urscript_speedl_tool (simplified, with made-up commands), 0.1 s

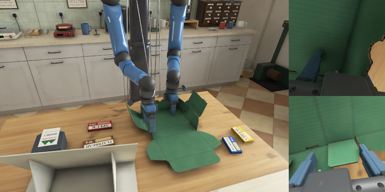R 33 624 732, 5 98 -19, 28 -20 -94, 94. L 171 669 938, 0 100 -1, -28 1 96, 61. Base. Camera 683, 1 52 85, 100 -2 0

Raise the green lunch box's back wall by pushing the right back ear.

right: speedl(in_tool([0.002, -0.047, -0.069, 0.20, 0.02, 0.00]), a=5)
right: rq_move(0)
left: speedl(in_tool([0.000, 0.000, 0.000, 0.00, 0.00, 0.00]), a=5)
left: rq_move(82)
set_base([0.000, 0.000, 0.00])
